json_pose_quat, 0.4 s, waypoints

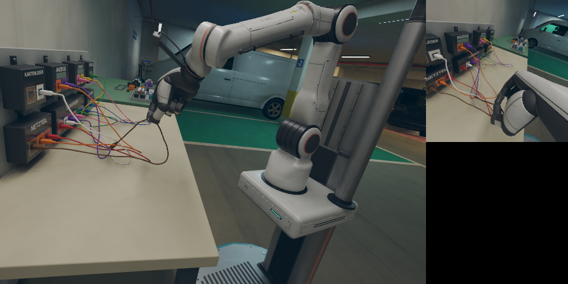R 537 -147 1021, 34 -7 -94, -18 -98 1, 0, tips 24 60 155, 26 76 158, 9 64 89, -14 61 80, -31 59 72. Base. Camera 709 496 1210, -50 -80 -31, -86 47 18
{"arm": {"position": [0.537, -0.147, 1.021], "rotation": [0.020, 0.980, -0.087, 0.176], "gripper": 0.000, "thumb": [0.024, 0.060, 0.155], "index": [0.026, 0.076, 0.158], "middle": [0.009, 0.064, 0.089], "ring": [-0.014, 0.061, 0.080], "little": [-0.031, 0.059, 0.072]}, "base": [0.000, 0.000, 0.000]}

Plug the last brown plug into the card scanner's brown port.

{"arm": {"position": [0.549, -0.101, 0.985], "rotation": [0.018, 0.980, -0.086, 0.179], "thumb": [0.025, 0.070, 0.150], "index": [0.028, 0.066, 0.152], "middle": [0.009, 0.063, 0.089], "ring": [-0.015, 0.061, 0.080], "little": [-0.030, 0.059, 0.073]}}
